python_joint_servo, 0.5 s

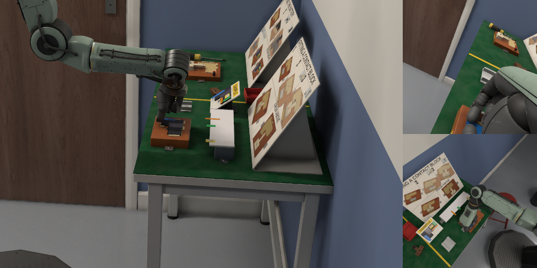R joints 18 10 78 38 -92 -80, 500 -2 33, -16 7 -98, 41 91 0, 0, tips 22 41 128, 25 66 131, 8 52 87, -13 49 78. Torso joints 787. Base. Camera 30 -1814 861, 29 86 -42, 96 -29 5
arm.servo_j([0.318, 0.170, 1.359, 0.662, -1.611, -1.403])
arm.gripper.move(0.000)
arm.move_thumb(0.022, 0.041, 0.128)
arm.move_index(0.025, 0.066, 0.131)
arm.move_middle(0.008, 0.052, 0.087)
arm.move_ring(-0.013, 0.049, 0.078)
torso.move(0.787)
base.move(0.000, 0.000, 0.000)

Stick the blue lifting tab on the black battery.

arm.servo_j([0.334, 0.181, 1.340, 0.653, -1.629, -1.395])
arm.gripper.move(0.009)
arm.move_thumb(0.022, 0.036, 0.129)
arm.move_index(0.024, 0.077, 0.131)
arm.move_middle(0.008, 0.052, 0.089)
arm.move_ring(-0.013, 0.049, 0.080)
